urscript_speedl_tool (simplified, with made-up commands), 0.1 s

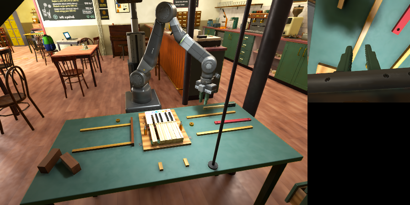R 283 471 839, -3 100 -2, 60 0 -80, 24. Base. Camera 1323, -2 49 87, 100 3 0

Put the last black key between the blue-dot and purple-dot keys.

speedl(in_tool([0.270, -0.018, -0.004, 0.05, 0.05, 0.97]), a=5)
rq_move(199)
set_base([0.000, 0.000, 0.00])
